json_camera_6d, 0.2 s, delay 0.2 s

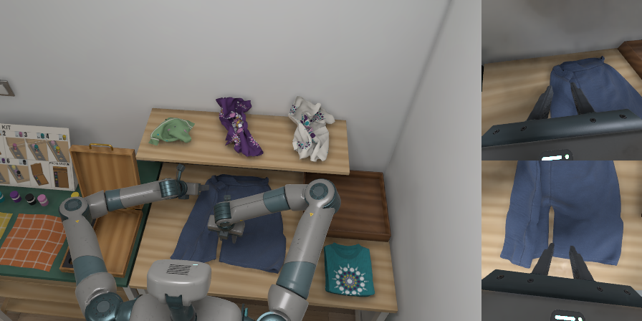R -50 305 1728, 2 48 88, 98 18 -12, 39. L -173 115 1909, 40 2 92, 91 5 -40, 46. Base. Camera 1637, -1 -64 -76
{"right": {"position": [-0.050, 0.305, 1.728], "rotation": [0.216, -0.861, 0.461, 0.976, 0.180, -0.121], "gripper": 0.039}, "left": {"position": [-0.173, 0.115, 1.909], "rotation": [0.051, -0.999, 0.003, 0.915, 0.046, -0.402], "gripper": 0.046}, "base": [0.000, 0.000, 0.000]}

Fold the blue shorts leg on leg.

{"right": {"position": [-0.136, 0.352, 1.721], "rotation": [0.282, -0.792, 0.542, 0.959, 0.222, -0.174], "gripper": 0.036}, "left": {"position": [-0.147, 0.112, 1.933], "rotation": [0.290, -0.953, -0.083, 0.855, 0.297, -0.426], "gripper": 0.043}, "base": [0.000, 0.000, 0.000]}
